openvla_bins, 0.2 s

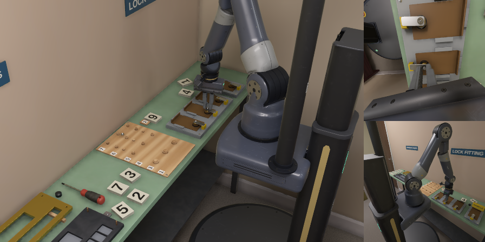R 103 -62 1796, -2 83 56, -96 -17 22, 12. Base. Camera 1008, 2 -82 -57

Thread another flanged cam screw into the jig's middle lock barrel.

128 129 129 129 64 84 28 128 128 128
